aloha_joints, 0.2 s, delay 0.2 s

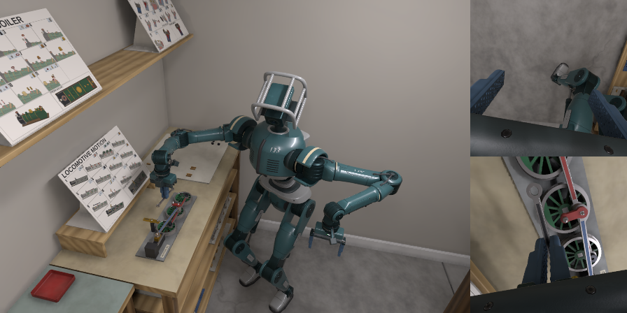R joints 83 39 -70 83 -97 105 18, 530 -231 126, -1 0 -100, -40 91 0, 6. L joints 90 122 -101 141 -99 83 -135, 189 420 33, 0 0 -100, 42 -91 0, 110. Torso joints 359. Base. Camera 1163 823 1107, -60 -59 -54, -71 71 2
[1.571, 2.128, -1.764, 2.466, -1.722, 1.450, -2.359, 1.00, 1.450, 0.683, -1.222, 1.447, -1.696, 1.833, 0.316, 0.05, 0.359, 0.000, 0.000, 0.000]

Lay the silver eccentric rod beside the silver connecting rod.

[1.571, 2.129, -1.764, 2.466, -1.722, 1.449, -2.360, 1.00, 1.467, 0.514, -1.251, 1.264, -1.739, 1.796, 0.301, 0.00, 0.359, 0.000, 0.000, 0.000]
